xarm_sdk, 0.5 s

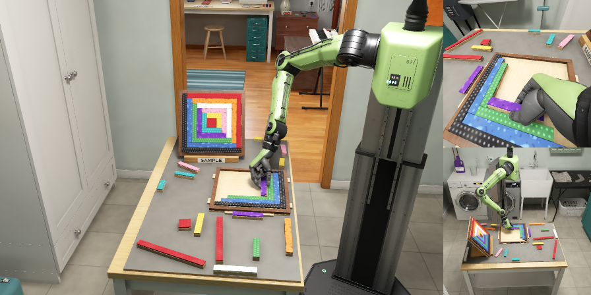R 249 -400 42, 36 50 -79, 40 -85 -36, 8, tips 16 32 124, 15 64 125, 6 45 62, -10 43 55. Base. Camera 1536 140 946, -77 -44 -47, -49 87 0
arm.set_servo_cartesian([249.0, -399.6, 42.0, -155.6, -30.5, 12.2])
arm.set_gripper_position(67)
arm.move_thumb(16.0, 31.8, 124.5)
arm.move_index(15.2, 63.7, 125.2)
arm.move_middle(6.4, 45.0, 62.4)
arm.move_ring(-10.3, 43.1, 55.5)
base.move(0.0, 0.0, 0.0)

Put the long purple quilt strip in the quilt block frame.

arm.set_servo_cartesian([248.7, -399.5, 42.0, -155.5, -30.4, 12.2])
arm.set_gripper_position(149)
arm.move_thumb(15.8, 24.5, 124.6)
arm.move_index(15.6, 69.3, 125.4)
arm.move_middle(6.3, 44.0, 67.4)
arm.move_ring(-10.3, 41.1, 59.5)
base.move(-0.2, 0.0, 0.0)
